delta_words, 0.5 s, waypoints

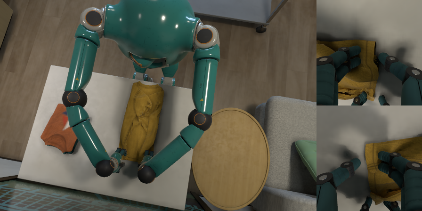R -191 1159 -25, 12 99 13, 18 -14 97, 30, tips 0 -24 145, 12 23 146, -12 23 146. L -60 1158 -31, -3 98 20, -16 19 -97, 30, tips 0 25 146, 12 -22 147, -12 -22 147. Base. Camera 1179, -1 98 21, 100 1 0

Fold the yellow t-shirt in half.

R down 3 away 2 tipaway 1 close 14t500508500i500493500m500493500 L right 1 down 6 away 3 tipaway 1 close 17t500491499i500509500m500510500 B500500500
